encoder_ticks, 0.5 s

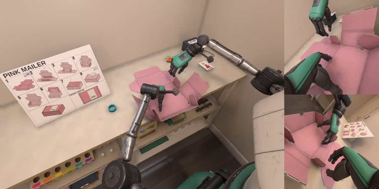R joints 82 45 -51 72 95 -78 -65, 649 -241 88, 20 -3 -98, 17 98 0, 23, tips 15 28 124, 24 66 125, 6 66 125, -10 40 66, -22 39 60. L joints 79 18 -65 83 65 -66 13, 578 -77 28, -14 -10 -99, -68 73 2, 96, tips 15 13 123, 24 -106 124, 6 -106 125, -10 -40 66, -21 -39 60. Torso joints 149. Base. Camera 226 261 678, 54 -33 -77, -57 -82 -5
2979,2564,1468,2866,3131,1160,1307,23,15,28,124,24,66,125,6,66,125,-10,40,66,-22,39,60,2944,2251,1314,2995,2786,1301,2197,96,15,13,123,24,-106,124,6,-106,125,-10,-40,66,-21,-39,60,149,0,0,2048

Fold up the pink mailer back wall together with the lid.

2957,2574,1467,2887,3127,1180,1317,19,15,32,124,24,65,125,6,65,125,-10,40,66,-21,39,59,2954,2239,1276,3035,2713,1293,2325,73,15,-3,124,23,-90,125,6,-91,125,-10,-40,65,-21,-39,60,150,0,0,2048
